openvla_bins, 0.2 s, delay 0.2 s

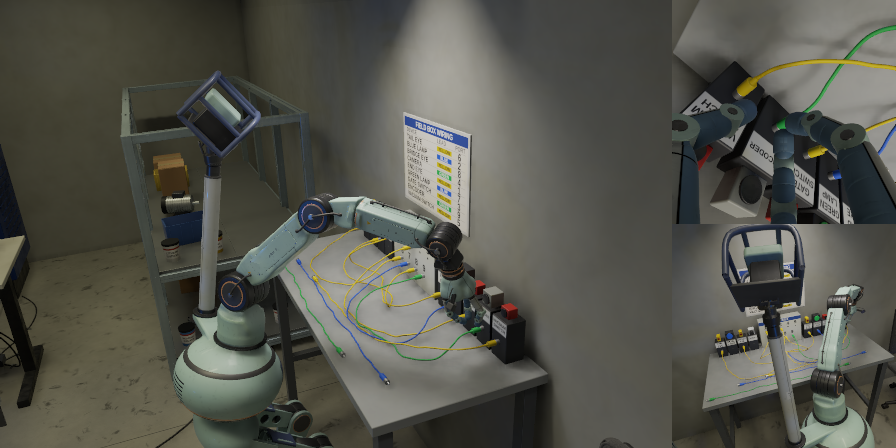R 350 251 1503, 33 83 45, -60 -18 78, 19, tips 0 -34 147, 8 5 147, -8 4 147. Base. Camera 937, -7 -93 -37

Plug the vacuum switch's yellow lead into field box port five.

120 121 128 128 128 128 35 128 128 128 128 128 128 128 128 128 128 128 128
